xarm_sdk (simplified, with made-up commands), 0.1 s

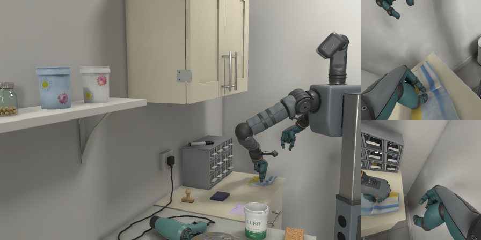R 379 26 174, -3 17 -98, 99 17 0, 20, tips 15 23 124, 15 71 126, 6 43 75, -10 40 66, -21 39 60. L 373 173 15, 2 -2 -100, -67 74 -3, 1, tips 15 -27 124, 18 -43 123, 6 -44 65, -10 -41 57, -22 -41 52. Camera -1285 1166 621, 94 -30 -15, -31 -95 -1
right.set_servo_cartesian([379.2, 25.6, 173.5, -180.0, -10.2, 99.7])
right.set_gripper_position(173)
right.move_thumb(15.1, 22.8, 124.2)
right.move_index(14.9, 71.3, 125.6)
right.move_middle(6.3, 43.4, 74.6)
right.move_ring(-10.2, 40.2, 66.3)
right.move_little(-21.4, 38.7, 59.9)
left.set_servo_cartesian([372.6, 173.1, 15.3, -178.5, 0.0, -138.1])
left.set_gripper_position(11)
left.move_thumb(14.7, -27.2, 124.1)
left.move_index(18.4, -42.7, 122.7)
left.move_middle(6.4, -44.2, 64.8)
left.move_ring(-9.9, -40.9, 57.5)
left.move_little(-21.7, -40.8, 52.1)

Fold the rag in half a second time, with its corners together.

right.set_servo_cartesian([379.9, 25.6, 173.3, -180.0, -10.2, 99.7])
right.move_thumb(15.3, 22.6, 124.2)
right.move_index(14.7, 71.1, 124.8)
right.move_middle(6.3, 43.5, 74.8)
right.move_ring(-10.2, 40.2, 66.4)
right.move_little(-21.1, 39.3, 59.2)
left.set_servo_cartesian([371.9, 173.2, 21.6, -178.4, -0.2, -138.1])
left.set_gripper_position(0)
left.move_thumb(15.8, -36.1, 122.0)
left.move_index(19.0, -38.2, 120.8)
left.move_middle(6.4, -45.2, 62.8)
left.move_ring(-10.0, -41.2, 56.9)
left.move_little(-21.4, -41.0, 51.4)
